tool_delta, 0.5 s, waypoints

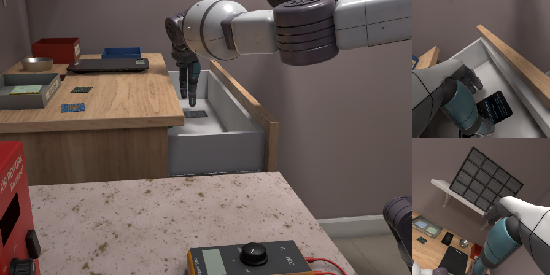R 10 -183 1263, -48 88 -7, -87 -48 -13, 119, tips 21 -14 152, 30 130 154, 6 130 155. L -48 332 1370, 3 100 1, 14 0 -99, 78, tips 22 -9 153, 30 -107 155, 6 -107 154. Camera 1083, 0 32 95, 100 0 0

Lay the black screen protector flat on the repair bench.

R500500500i500500500 L498504547501501500501t500500500i500499500m500500500
